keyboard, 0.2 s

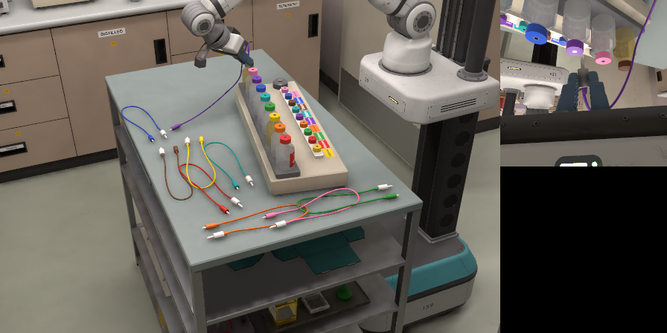R -31 718 1641, 53 72 45, -72 10 68, 14. Base. Camera 924, -1 55 84, 100 3 0

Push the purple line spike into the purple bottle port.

> d18 r3 i8 e3 l3 x14
